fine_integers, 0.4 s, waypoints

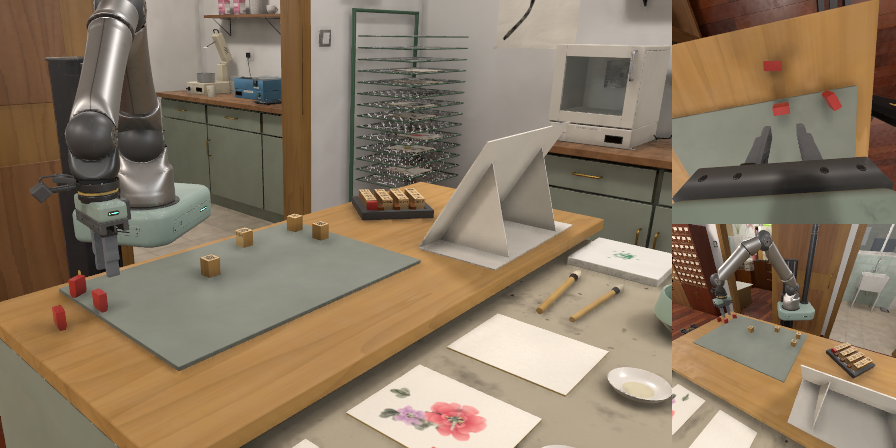R 247 -493 84, 0 0 -100, -81 58 0, 35. Base. Camera 835 -1341 468, -21 93 -30, 98 22 1
24703,-49341,8409,-14301,27901,25,3491,0,0,0

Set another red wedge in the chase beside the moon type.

23965,-50689,7646,-14450,27843,-59,3491,-8,-22,-1
